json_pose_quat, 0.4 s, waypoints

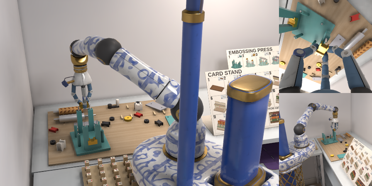R 633 14 170, -6 3 -100, 88 -48 -7, 21, tips 0 -29 151, 12 5 146, -11 6 146. Base. Camera -635 921 935, 64 -64 -43, -71 -70 -1
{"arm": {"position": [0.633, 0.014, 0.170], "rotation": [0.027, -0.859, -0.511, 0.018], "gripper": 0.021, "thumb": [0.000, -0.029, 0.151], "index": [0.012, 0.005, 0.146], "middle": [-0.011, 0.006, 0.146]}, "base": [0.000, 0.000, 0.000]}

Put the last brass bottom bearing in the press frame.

{"arm": {"position": [0.632, 0.013, 0.124], "rotation": [0.040, -0.860, -0.509, 0.026], "gripper": 0.006, "thumb": [0.000, -0.022, 0.149], "index": [0.013, 0.002, 0.146], "middle": [-0.011, 0.000, 0.145]}}
